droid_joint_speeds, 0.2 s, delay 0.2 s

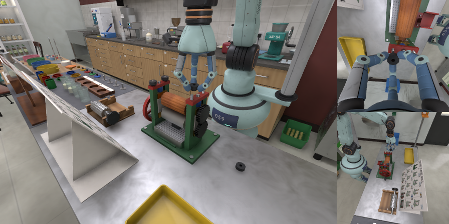R joints -6 1 102 -1 67 -151, 401 42 256, -1 1 -100, -93 38 1, 22, tips 0 -19 146, 17 9 146, -16 9 146. Torso joints 208. Base. Camera 751 278 424, -61 -59 -52, -69 72 -1

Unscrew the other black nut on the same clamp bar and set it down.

[-0.56, 0.21, -0.26, -0.11, 0.07, 1.93, 0.95, 0.000, 0.000, 0.000, 0.000, 0.000, 0.000, 0.000, 0.000, 0.000, 0.000, 0.000, 0.000, 0.00]
